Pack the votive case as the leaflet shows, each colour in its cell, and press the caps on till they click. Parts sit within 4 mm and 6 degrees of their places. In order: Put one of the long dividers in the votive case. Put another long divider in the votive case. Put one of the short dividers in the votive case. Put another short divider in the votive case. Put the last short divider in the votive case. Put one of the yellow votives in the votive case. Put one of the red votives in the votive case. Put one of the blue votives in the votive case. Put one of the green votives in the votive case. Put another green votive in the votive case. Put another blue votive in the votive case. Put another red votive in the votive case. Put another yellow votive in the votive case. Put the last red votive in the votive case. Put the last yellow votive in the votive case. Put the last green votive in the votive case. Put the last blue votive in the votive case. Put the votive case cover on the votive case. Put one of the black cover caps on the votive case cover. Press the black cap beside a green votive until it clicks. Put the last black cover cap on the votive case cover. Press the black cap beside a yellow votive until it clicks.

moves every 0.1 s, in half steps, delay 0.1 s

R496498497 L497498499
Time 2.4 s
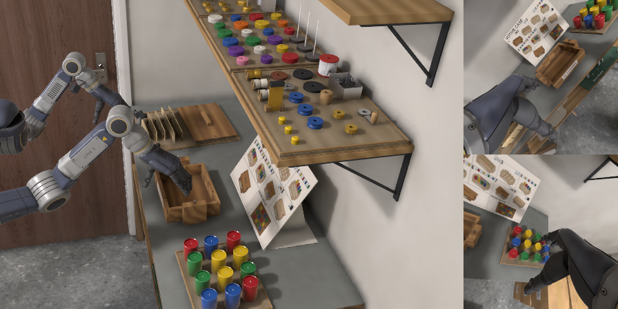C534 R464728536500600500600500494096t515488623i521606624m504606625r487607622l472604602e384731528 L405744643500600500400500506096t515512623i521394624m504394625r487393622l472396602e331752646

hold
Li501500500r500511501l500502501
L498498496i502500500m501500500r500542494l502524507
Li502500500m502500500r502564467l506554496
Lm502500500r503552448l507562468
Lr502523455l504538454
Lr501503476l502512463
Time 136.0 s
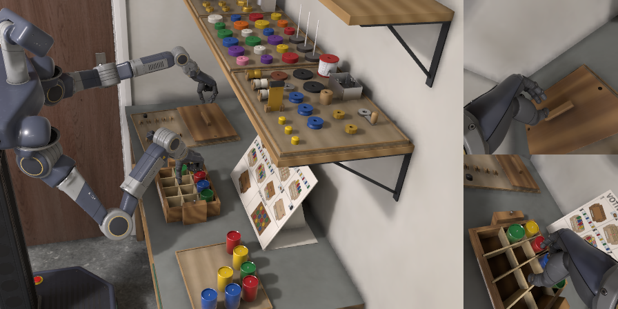C534 R475779615500600501564500577043t515507625i515586626m507544572r490540563l478540556e423775545 L486773747500600500406500467016t515468624i523437625m506438625r490460566l479461560e386736719

R532498399500526500500r500500502
R531498397498526501500m500500501l501500502
R531500397498526501500
R532500399500526500500
R532500399500528500500l500500501
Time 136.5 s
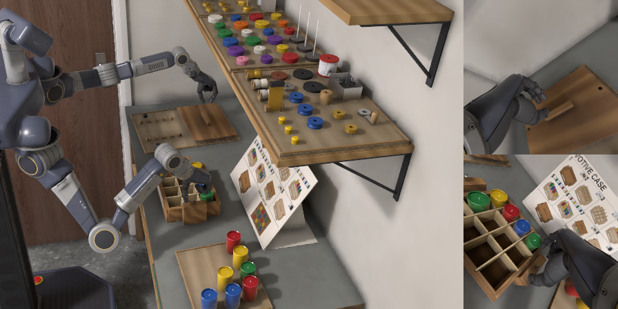C534 R484779587500600501581500558042t515507625i515585625m507544574r490540566l479540559e417777535 L486774747500600500406500467016t515468624i523437625m506438625r490460566l479461560e386736719

R531498397499528498500
R530498400497526499500
R530498400498526501500e495490471
R532498399500526500500e497488470
R532500399500528500500e497490475
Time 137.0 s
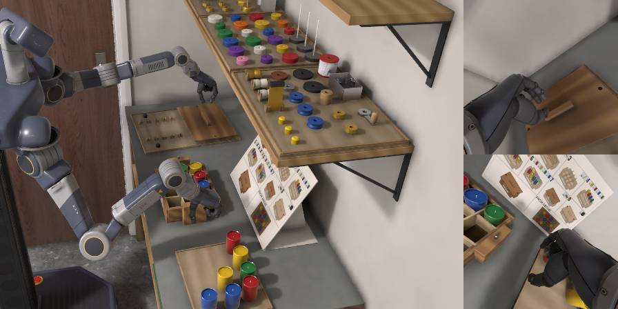C534 R493779560500600500593500536042t515507625i515585625m507544574r490540566l479539559e414777528 L486774747500600500406500467016t515468624i523437625m506438625r490460566l479461560e386736719

R530500400499528498500e500488478
R530498400499526498500
R531498397500526500500
R532498399500528500500
R530498400499528498500
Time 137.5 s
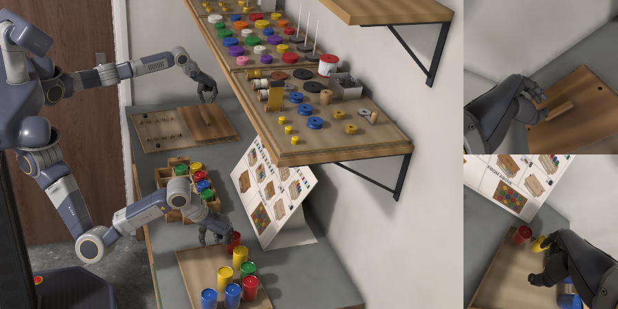C534 R502779532500600501599500511042t515507625i515585625m507544574r490540566l479539559e414774522 L486773747500600500406500467016t515468624i523437625m506438625r490460566l479461560e387736719

R530498400499526498500
R530498400498526501500
R530500400498528501500e516464477
R528506405499528498500e514466478
R526510415499524498500
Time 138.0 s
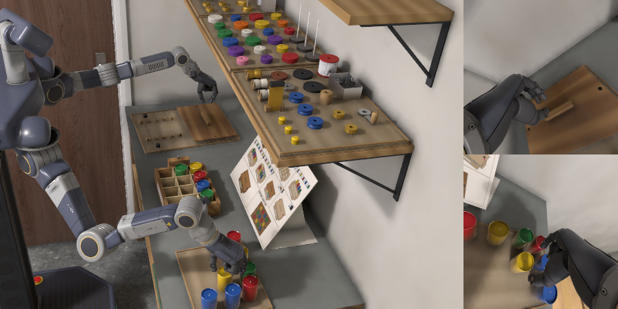C534 R511780505499600501599501485042t515507625i515585625m507544574r490540566l479539559e417766516 L486773747500600500406500467016t515468624i523437625m506438625r490460566l479461560e387736719

R515508448499516498500
hold
hold
hold
hold
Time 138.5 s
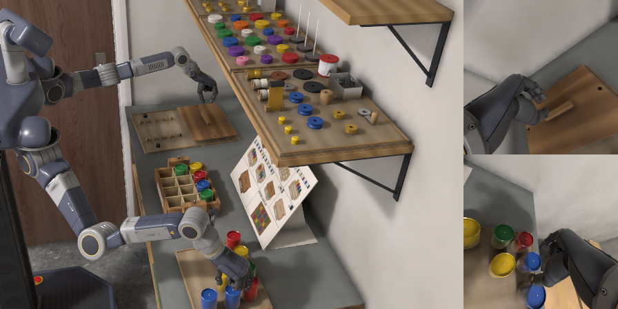C534 R514781496500600500597500476042t515507625i515585625m507544574r490540566l479539559e419762514 L486773747500600500406500467016t515468624i523437625m506438625r490460566l479461560e386736719

hold
hold
R497498504
hold
R498498501
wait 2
R498514501t500504500i500495500
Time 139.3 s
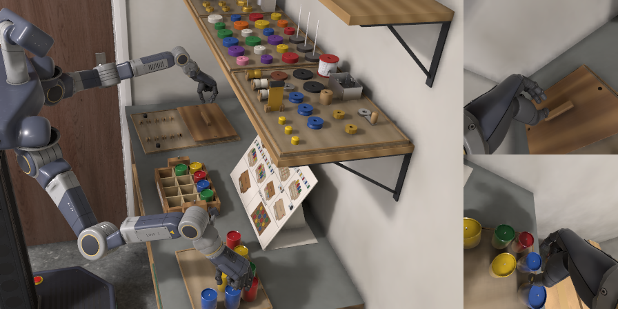C534 R514781496500600500597500476042t515507625i515585625m507544574r490540566l479539559e419762514 L486773747500600500406500467016t515468624i523437625m506438625r490460566l479461560e386736719

R498528501
R496528500i500495500
R497518499t500503500i500495500
R497508499t500503500i500495500
R498502501t500503500i500495500
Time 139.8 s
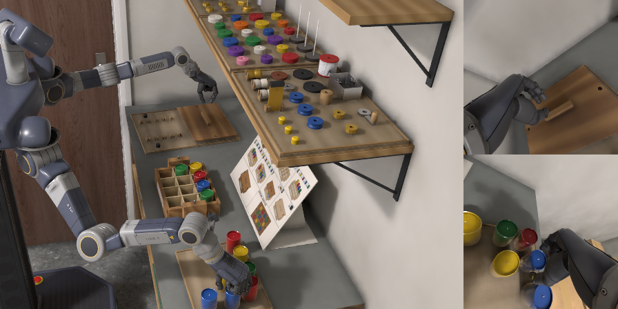C534 R514787496500600500597500476034t515512625i515578625m507544574r490540566l479539559e417765515 L486773747500600500406500467016t515468624i523437625m506438625r490460566l479461560e386736719

Rt500504500i500495500
Rt500504500i500495500
Rt500504500i500495500
Rt500504500i500501500
Rt500504499i500495499
Rt500511499i501489498m500500497r500500498l500500498
Rt501516497i502482496r500500497
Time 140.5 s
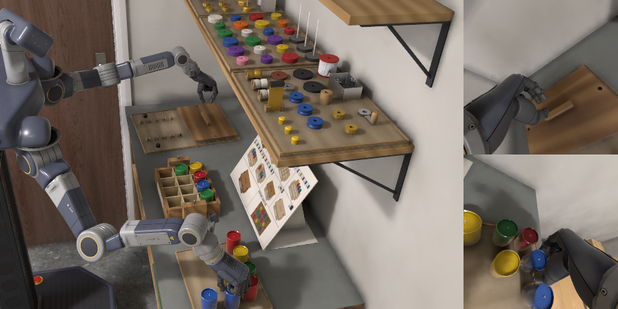C534 R514787496500600500597500476027t515517624i515573625m507544574r490540566l479539559e417765515 L486773747500600500406500467016t515468624i523437625m506438625r490460566l479461560e386736719

R498492501t501517497i502482496m500500497l501500497
R498460501t501519496i502481495m500500497r500500497
R496424502m500500497r500500497l501501498
R494408510m500500497l500500498
R489412523500498500500m500500497r500500497l500500498
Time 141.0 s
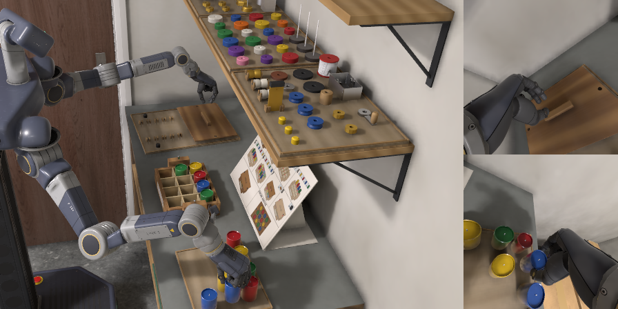C534 R513774497500600500597500476025t515518624i514572625m507544568r490540561l479540555e420760514 L486773746500600500406500467016t515468624i523437625m506438625r490460566l479461560e386736719

R482430551500490500500
R474450576500482500500m500500497r500501497l500501498e504498505
R467472593500474500500e498514510
R463486599500470500500m500500497r500501498l500501498e496522515
R463496604501468502500e498524519
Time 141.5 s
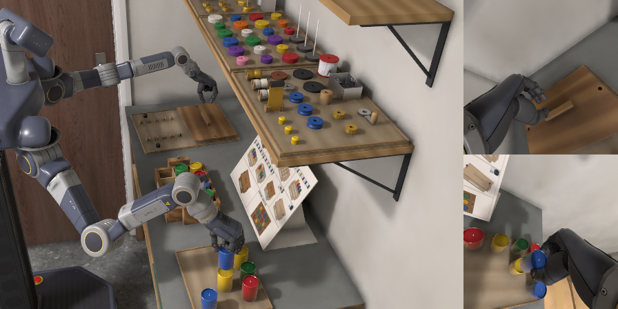C534 R507763514501600500600499491025t515518624i514572625m507544565r490541558l479541553e421760514 L486774747500600500406500467016t515468624i523437625m506438625r490460566l479461560e386736719

R464498606501466502500m500501498r499501499l500501498e500520522
R464500606500466500500e502518523
R463498604500468500500
R463498604501468502500t501518497r500501499
R465498603501468502500
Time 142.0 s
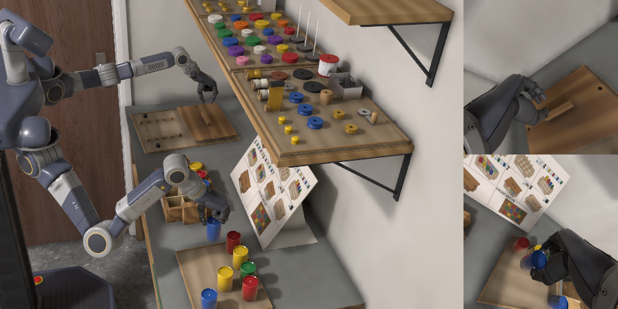C534 R498763543500600499598500521026t515518624i514572625m507545563r490542557l478542551e420766520 L486774747500600500406500467016t515468624i523437625m506438625r490460566l479461560e386736719

R465498603502468499500
R463498604502466499500
R463498604501466502500e515502526
R465498603501468502500e517498527
R464498601500468500500e517498532
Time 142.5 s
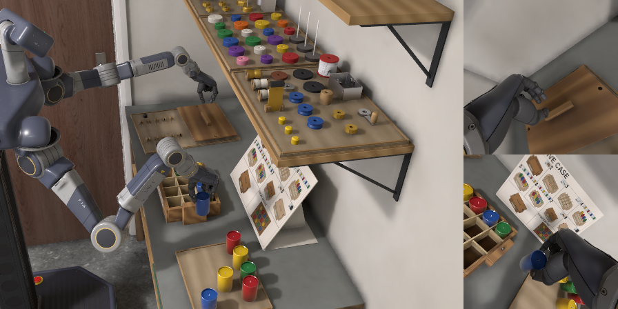C534 R488763571500600500586500550026t515518624i514571625m507545563r490543556l478542550e423768528 L486774747500600500406500467016t515468624i523437625m506438625r490460566l479461560e386736719

R464498601500468500500e518496533
R462498602502468499500
R465498603502468499500
R465498603501468502500
R464500601501468502500
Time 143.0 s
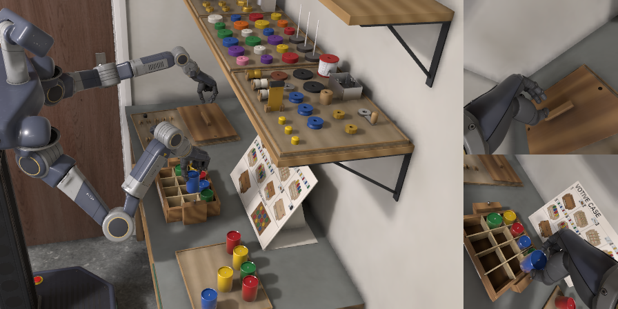C534 R478763602500600500565500576026t515518624i514571625m507545563r490543556l478542550e429767540 L486773747500600500406500467016t515468624i523437625m506438625r490460566l479461560e386736719

R464508601500468500500
R467518593502470499500
R474536572502482499500
R481548544
R491534518
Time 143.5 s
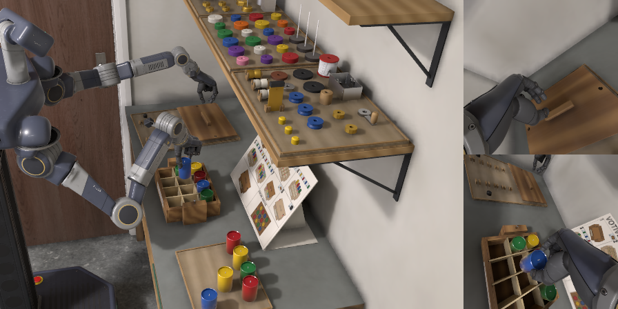C534 R471769624500600499548501588026t515518624i514571625m507545563r490543556l478542550e431767549 L486774747500600500406500467016t515468624i523437625m506438625r490460566l479461560e386736719

R495510504
Rt500518497i503482496r500501500
hold
hold
hold
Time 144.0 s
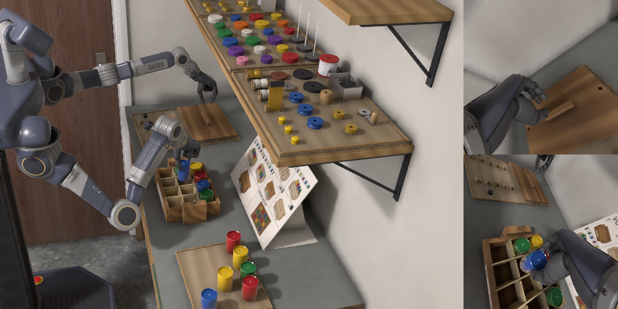C534 R470772626500600500548500587026t514517624i515571625m507545563r490543556l478542550e429769551 L486774747500600500406500467016t515468624i523437625m506438625r490460566l479461560e386736719

R499498494
hold
hold
R498496496
hold
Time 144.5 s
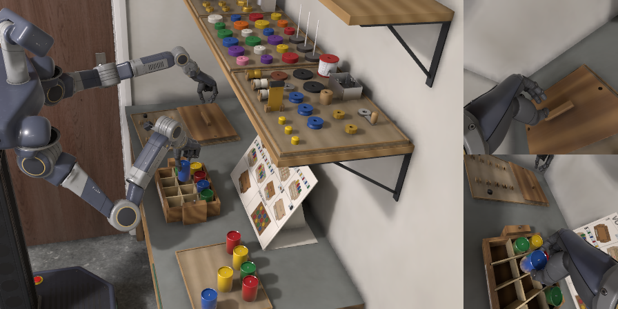C534 R470772625500600500548500587026t514517624i515571625m507545563r490543556l478542550e429770550 L486774747500600500406500467016t515468624i523437625m506438625r490460566l479461560e386736719

hold
R501508502e500498496
R502518504
R501532502
R499544498t502519496
R498550496
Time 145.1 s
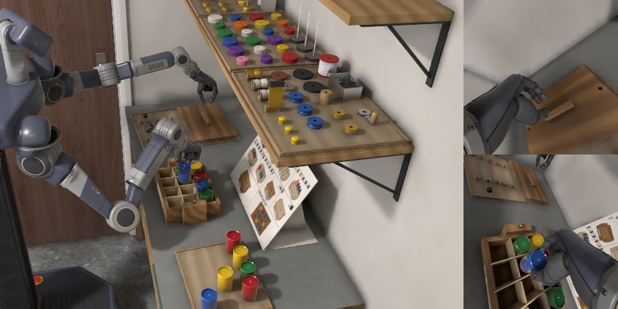C534 R471776626500600500548500587026t514517624i515571625m507545563r490543556l478542550e427771549 L486774747500600500406500467016t515468624i523437625m506438625r490460566l479461560e386736719

R498546496
R499532498
R499516498
hold
hold
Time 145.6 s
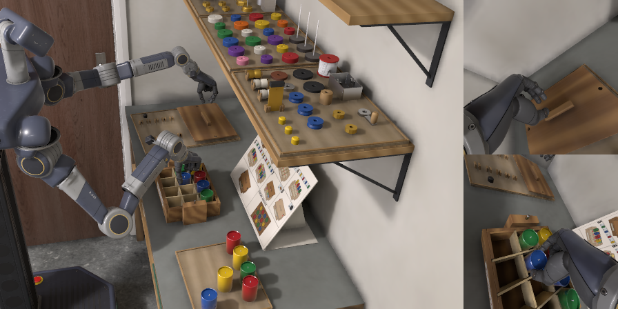C534 R471786626500600500548500587026t514518624i515572625m507545563r490543556l478542550e422776548 L486774747500600500406500467016t515468624i523437625m506438625r490460566l479461560e386736719

hold
hold
R497500499
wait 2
R497500499500498500500t501509499i501491498
Rt499500500i500499500
R499500498500498500500t500499500i500502500
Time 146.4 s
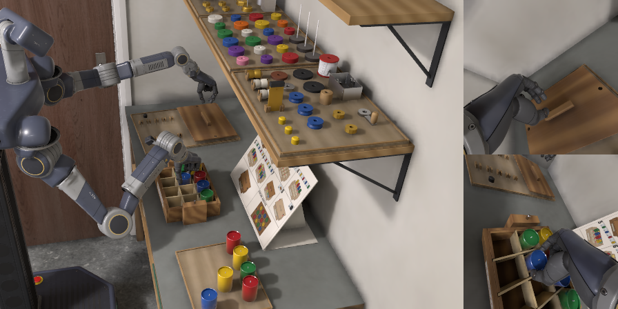C534 R471787626500600500548500588026t514517624i515572625m507545563r490543556l478542550e422776548 L486774747500600500406500467016t515468624i523437625m506438625r490460566l479461560e386736719

R499496498500498500500t500498500i500503500
R500472496t500497500i500504500
R504448489t500493500i500509500m500499503r500499502l500499501
R514446469t501491500i500511500m500499506r500498505l501498505
R528458447500502500500t501495500r500499504l500499504
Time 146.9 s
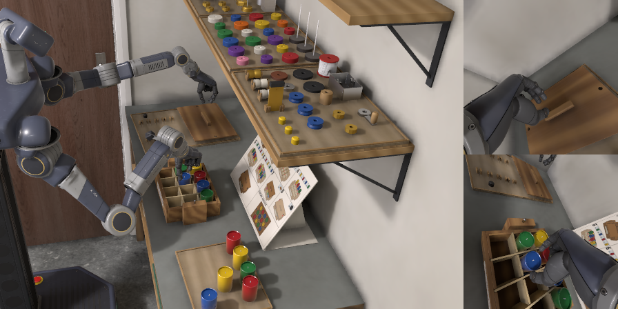C534 R472780624500600500547500588036t514511625i515579626m507544564r490543557l478541551e425773549 L486774747500600500406500467016t515468624i523437625m506438625r490460566l479461560e386736719

R541474423500506500500m499500506r500497504l501498504
R549486408500508500500m499500506r500498504l500499504e503490459
R552494404500508500500l501499504e499490456
R552498404500506500500
R552500404500506500500m500500501r500500502
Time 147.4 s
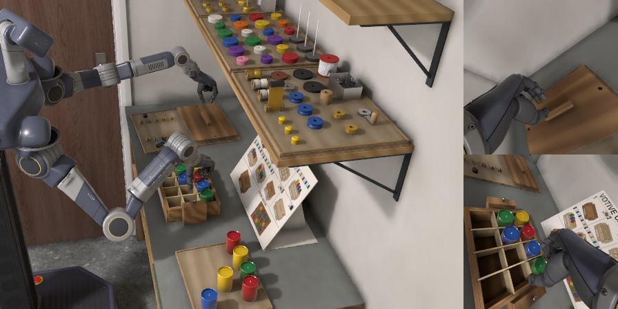C534 R484775602500600500552500585042t515508624i515586625m506544573r490540564l479539558e427770540 L486773747500600500406500467016t515468624i523437625m506438625r490460566l479461560e386736719

R552500404500508500500l500500501
R550498405500508500500
R552498404500508500500r500501501
R553498406500508500500
R551500407499506498500
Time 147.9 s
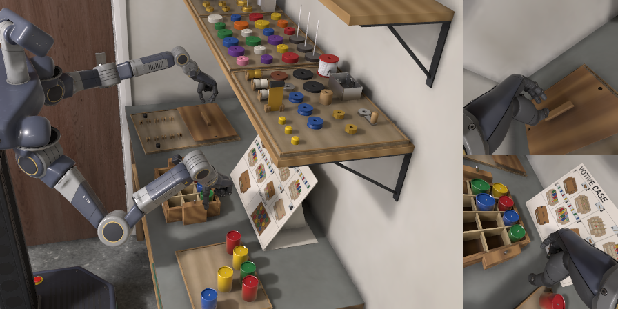C534 R499775577499600500558500582042t515508624i515586625m506544574r490540566l479539559e427766532 L486773747500600500406500467016t515468624i523437625m506438625r490460566l479461560e386736719

R550502405499506498500e511466472
R549504408499508498500e512464474
R544522419
R533538438500504500500
R518530467
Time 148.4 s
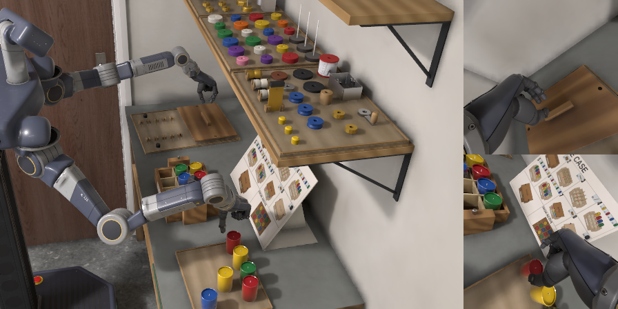C534 R513780552499600500562500578042t515508624i515586625m506544574r490540566l479539559e429758525 L486773747500600500406500467016t515468624i523437625m506438625r490460566l479461560e386736719

hold
R498498501499500498500
hold
hold
hold
R497514499t500504500i500495500
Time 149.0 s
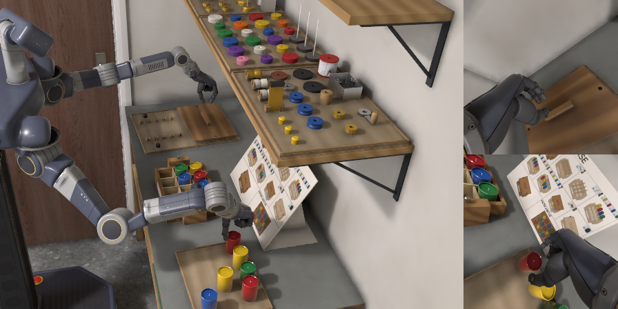C534 R514781551500600500563500578042t515508624i515586625m506544574r490540566l479539559e429758525 L486773747500600500406500467016t515468624i523437625m506438625r490460566l479461560e386736719

R497530499
R497530499
R496520500t500504500i500495500
Ri500495500
R497500499t500503500i500495500
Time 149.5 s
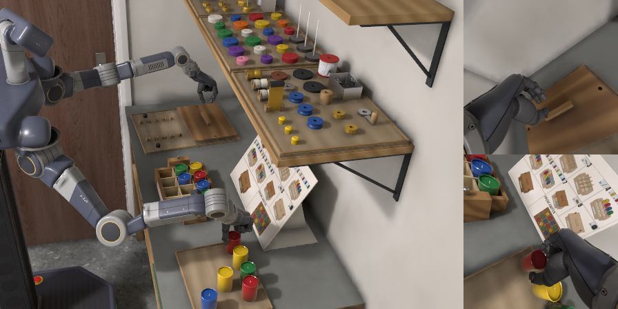C534 R514787551500600500563500578034t515513625i515579626m506544574r490540566l479539559e428761526 L486773747500600500406500467016t515468624i523437625m506438625r490460566l479461560e386736719

Rt500504500i500494500
Rt500504500i500494500
Rt500504500i500499500
Rt500504500i500501500
Ri501494499
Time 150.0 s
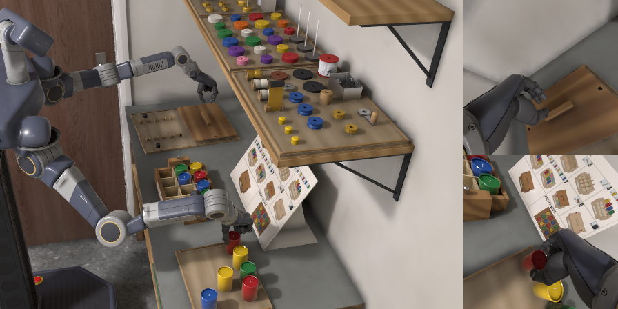C534 R514787551500600500563500578028t515517625i515574626m506544574r490540566l479539559e428761526 L486773747500600500406500467016t515468624i523437625m506438625r490460566l479461560e386736719

Rt501509499i502486498m500500498r500500498l500501498
Rt501514497i502480496m500500497r500500497l501500497
R498494501t502517497m500500497l501501497
R498462501t502519496i502481495m500500497r500500497l501501498
R498426501m500500497r500500497l501500498
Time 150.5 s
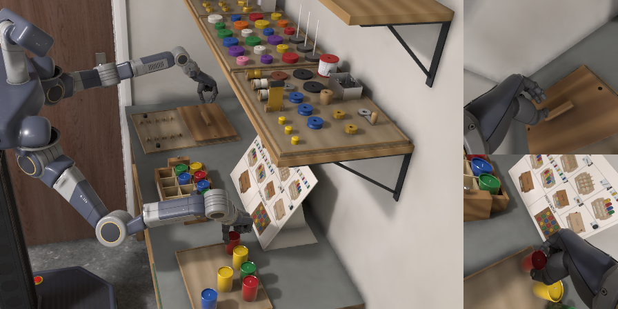C534 R514787551500600500563500578025t515518625i515572625m506544571r490540563l479539557e428761526 L486774747500600500406500467016t515468624i523437625m506438625r490460566l479461560e386736719

R494410505m500500497l500500498
R485416516m500500497r500500497l500500498
R471430541500498500500e509484500
R457448563500496500500m500500497r500501497l500501498e503500505
R448470578500494500500e498516514
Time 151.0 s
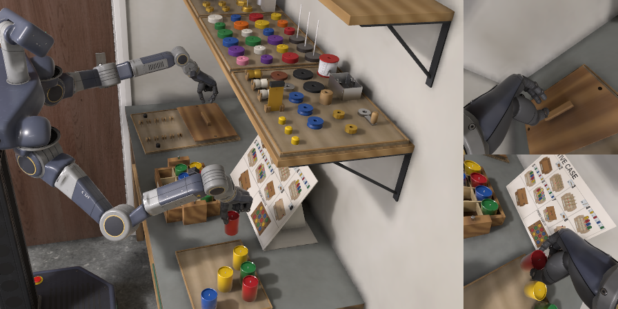C534 R511767555500600500562500578025t515518624i515572625m506544567r490540559l479540554e431754525 L486773747500600500406500467016t515468624i523437625m506438625r490460566l479461560e386736719

R443486585500492500500m500500497l500501498
R440494588501492502500m500501498r499501498
R440496588501492502500
R440498588500492500500
R440500588500492500500
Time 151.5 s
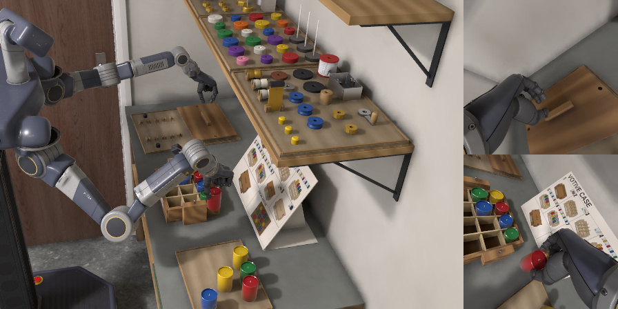C534 R496763578500600500557500582025t515518624i515572625m506545563r490542556l478541551e430760530 L486774747500600500406500467016t515468624i523437625m506438625r490460566l479461560e386736719

R440500588500490500500r500502499
R440500588501490502500e503510530
R441508586501492502500e500512529
R445520579502494499500e497518530
R458538560502496499500
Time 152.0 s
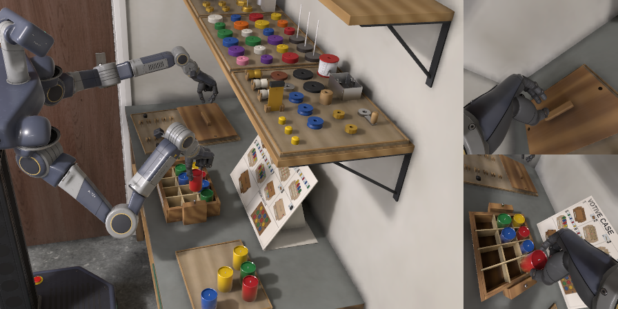C534 R480764602500600499550500587025t515518624i515572625m506545563r490543556l478541551e430765539 L486773747500600500406500467016t515468624i523437625m506438625r490460566l479461560e386736719

R473546537
R488532517
hold
hold
R496498497
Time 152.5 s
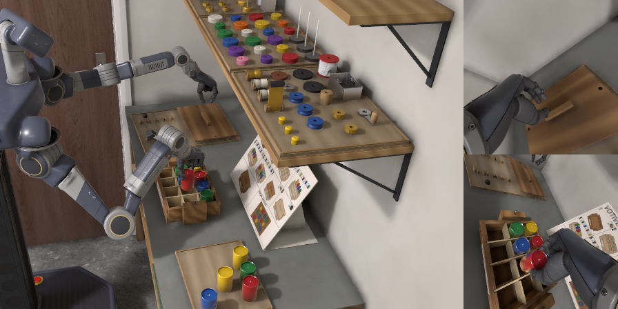C534 R474772612500600500549500587025t515518624i515572625m506545563r490543556l478541551e427771542 L486774747500600500406500467016t515468624i523437625m506438625r490460566l479461560e386736719

hold
R498500496
R499514498
R499530498
R499538498
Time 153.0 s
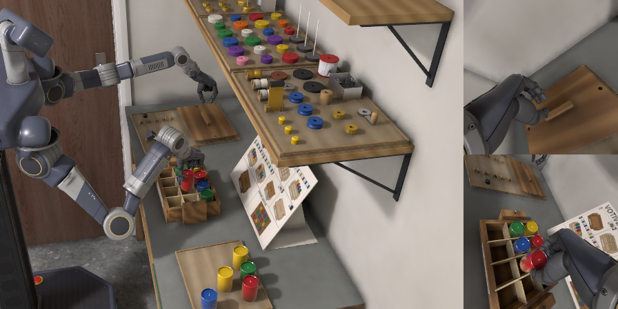C534 R474774612500600500549500587025t515518624i515572625m506545563r490543556l478541551e426771542 L486774747500600500406500467016t515468624i523437625m506438625r490460566l479461560e386736719

R499540498
R497540499
R497536499
R499524498
R499514498
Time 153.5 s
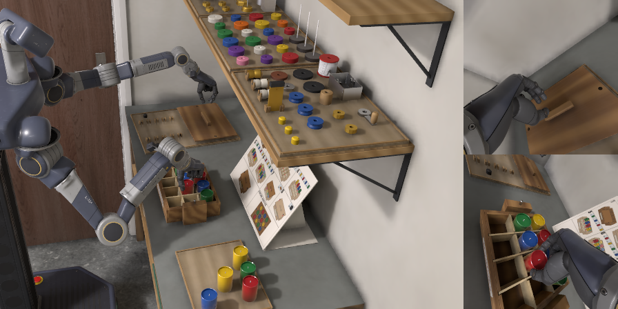C534 R474785612500600500549500587025t515518624i515572625m506545563r490543556l478541551e420777542 L486774747500600500406500467016t515468624i523437625m506438625r490460566l479461560e386736719

hold
hold
R499500498t501514498i501486497
R499500498500498500500t500505499i500495499
Rt500499500i500501500
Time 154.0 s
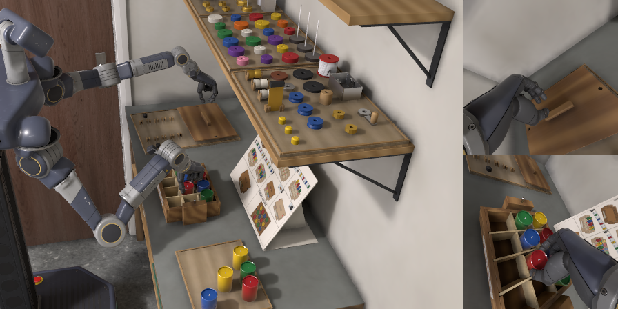C534 R474787612500600500549500587025t515518624i515572625m506545563r490543556l478541551e419778542 L486774747500600500406500467016t515468624i523437625m506438625r490460566l479461560e386736719

R498496496500498500500t500498500i501502500
R500472496t500497500i501503500
R504446489t500496500i500503500
R515444466500504500500t500490500i500512500m500499505r500498504l500499502
R530456442500510500500t500493500i500510500m500500506r500499503l500498505
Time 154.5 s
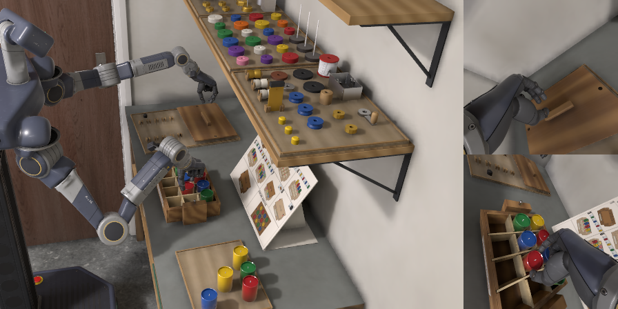C534 R475779610500600500548500588032t515514624i516577626m506545563r490543556l478541551e423774541 L486774747500600500406500467016t515468624i523437625m506438625r490460566l479461560e387736719

R544474419500516500500i500507500m500500506r500498507l500499504e507480468
R551490407500520500500m500500506r500499504e500486462
R555496401500524500500m500499505l501500502
R555498401500524500500m500499504r500500502
R554498404500524500500r500500502l500500502
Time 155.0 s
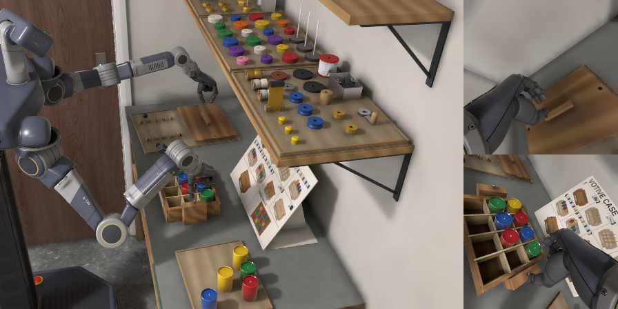C534 R487775590500600500561500580042t515508624i515586626m506544572r490541562l478540556e423771534 L486774747500600500406500467016t515468624i523437625m506438625r490460566l479461560e386736719

R554500404500524500500r500500502l500500502
R554498404500524500500r500500502
R553500402499524498500
R553498402499524498500r500499501l501500501
R554498404500524500500e510468475
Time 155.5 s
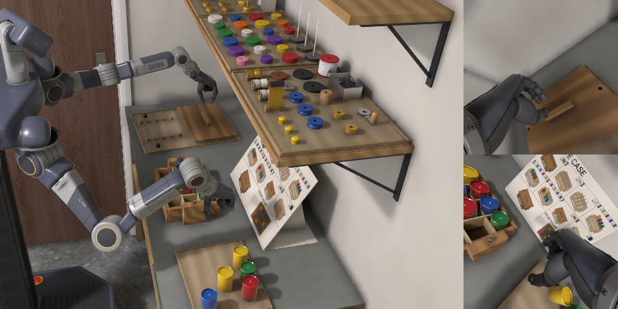C534 R502775564500600500577500564042t515507624i515586626m506543574r490541565l478540559e424767527 L486773747500600500406500467016t515468624i523437625m506438625r490460566l479461560e386736719

R556498403499524498500
R553506406499524498500
R545524417499518498500
R534540435500512500500
R517530465
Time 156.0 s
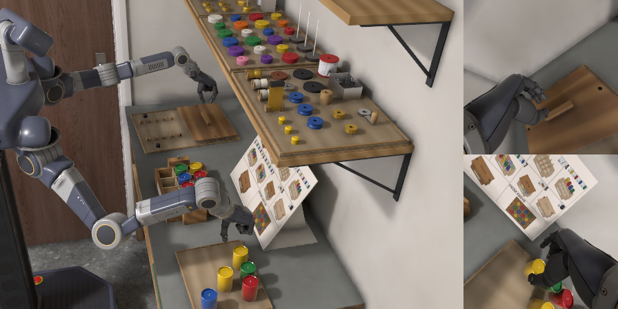C534 R517777538500600500589500547042t515507624i515586626m506543574r490540566l479540559e426760522 L486773747500600500406500467016t515468624i523437625m506438625r490460566l479461560e386736719

R505510491499502498500
hold
hold
hold
hold
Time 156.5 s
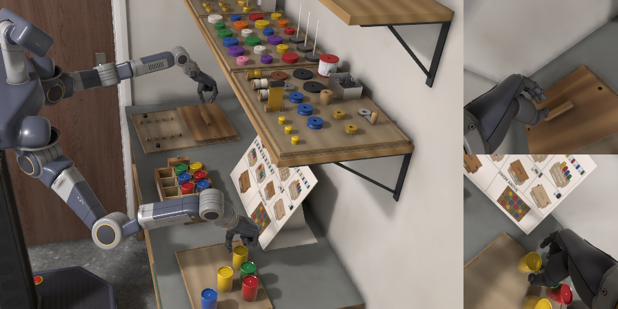C534 R520781534500600500590500544042t515507624i515586626m506543574r490540566l479540559e426759522 L486773747500600500406500467016t515468624i523437625m506438625r490460566l479461560e386736719

hold
R496498502
hold
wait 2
R497514499t500504500i500496500
R499530498
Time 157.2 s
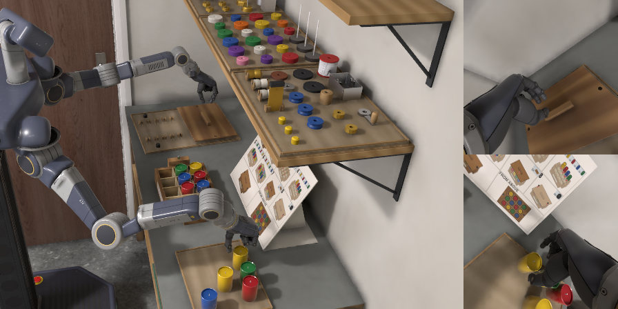C534 R520781534500600500590500544042t515507624i515586626m506543574r490540566l479540559e426760522 L486773747500600500406500467016t515468624i523437625m506438625r490460566l479461560e386736719

R499530498t500504500i500496500
R497518499t500504500i500496500
R497508499i500496500
R497502499t500503500i500495500
Rt500504500i500495500
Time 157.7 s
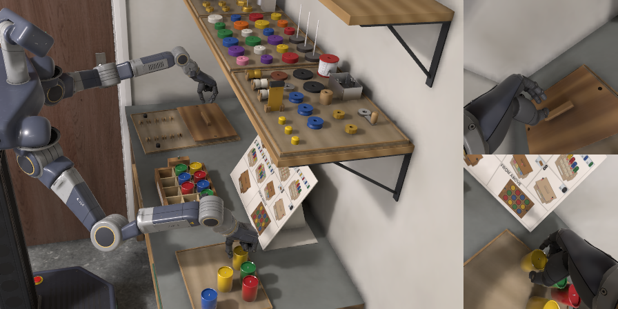C534 R520787534500600500590500544033t515513624i516579626m506543574r490540566l479540559e425762522 L486773747500600500406500467016t515468624i523437625m506438625r490460566l479461560e386736719

Rt500504500i500495500
Rt500504500i499494500
Rt500504500i500499500
Rt500501500i500498500
Rt500507499i501492498m500500499r500500499l500500499
